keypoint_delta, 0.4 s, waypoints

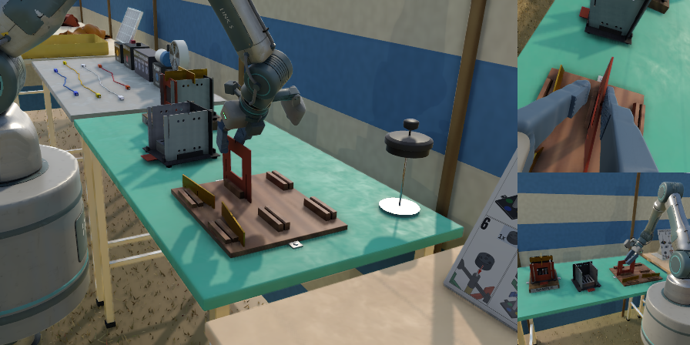R -44 392 1163, -28 78 56, 88 -3 47, 22. Camera 1369, 1 37 93, 100 -3 0

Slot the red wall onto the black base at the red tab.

R499506499500501501500501501
